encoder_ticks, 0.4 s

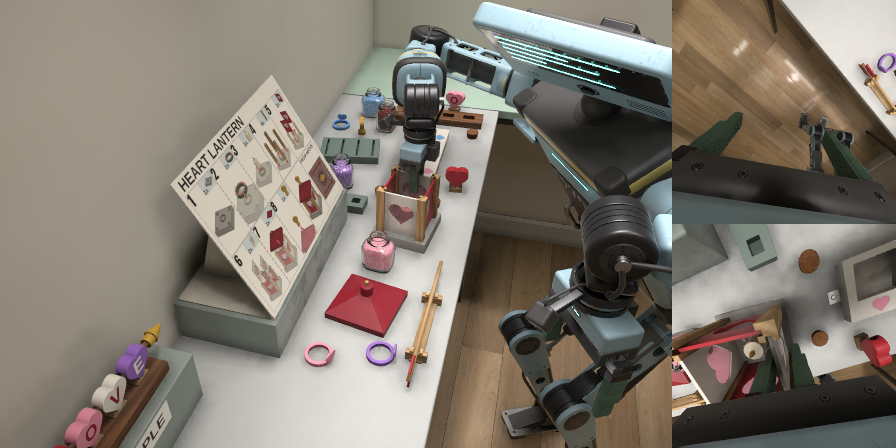R joints 132 59 -91 132 -82 92 -69, 393 -234 100, 0 0 -100, -61 -79 0, 20. L joints 21 115 31 105 119 -99 26, 419 436 268, 0 0 -100, 0 -100 0, 110. Torso joints 312. Base. Camera 803 856 889, -16 -77 -61, -97 22 -3
3548,2714,1015,3549,1111,3090,1263,20,2290,3359,2398,3238,3398,919,2349,110,312,0,0,2048

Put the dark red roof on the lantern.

3582,2708,1013,3540,1142,3100,1262,46,2290,3358,2396,3239,3397,920,2349,110,313,0,0,2048
